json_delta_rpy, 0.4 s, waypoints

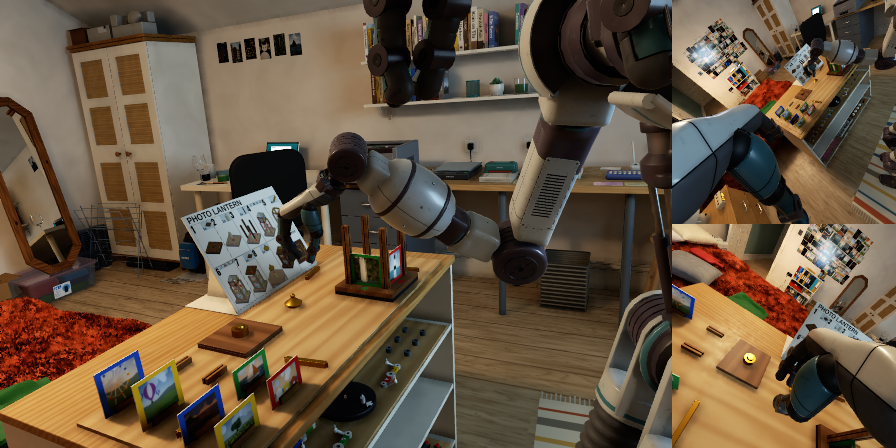R 576 -326 211, 5 -3 -100, 93 -37 5, 22, tips 21 37 153, 34 79 155, 9 79 154. L 247 454 572, 0 1 -100, -71 70 0, 119, tips 22 14 152, 30 -130 154, 6 -130 154. Base. Camera 294 758 568, 17 -95 -25, -98 -16 -8

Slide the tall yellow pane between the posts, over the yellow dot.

{"right": {"position": {"x": 89.3, "y": 130.6, "z": -19.6}, "rotation": {"roll": 0.5, "pitch": 0.6, "yaw": 1.1}, "thumb": {"thumb_x": 0.0, "thumb_y": 0.1, "thumb_z": 0.0}, "middle": {"middle_x": 0.0, "middle_y": 0.1, "middle_z": 0.0}}, "left": {"position": {"x": 0.2, "y": 0.3, "z": 0.0}, "rotation": {"roll": -0.1, "pitch": 0.0, "yaw": 0.0}}}
